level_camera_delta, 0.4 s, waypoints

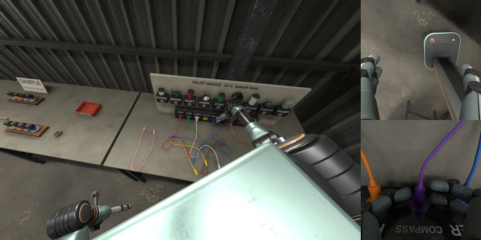R 322 764 532, 0 99 13, -100 0 5, 27, tips 0 -23 130, 12 21 130, -12 21 131. L -302 667 -19, 1 100 0, 93 -1 36, 126, tips 0 75 145, 12 -74 147, -12 -74 147. Base. Head -26 53. Camera 799, 0 80 60, 100 0 0

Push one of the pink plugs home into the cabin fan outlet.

R499482488499500500499t500500499i500500500m500500500 L500500500 B500500500
